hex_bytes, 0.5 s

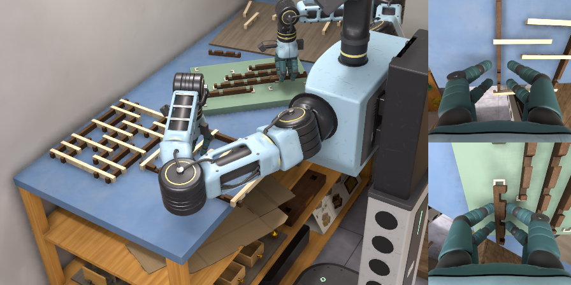R 174 1040 1730, 0 100 0, -14 0 99, 14, tips 19 -13 130, 19 17 131, -19 17 131, -19 -13 130. L -112 990 1273, -4 100 9, 56 -6 82, 24, tips 19 20 130, 19 -20 131, -19 -20 131, -19 20 131. Base. Camera 1911, -3 60 80, 100 6 0

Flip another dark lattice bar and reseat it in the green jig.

8157F97B082180080EFFF800800800800800800800800800800800800800800800800800800C9A80080080080080080080081A7FA8007F27FA800800800
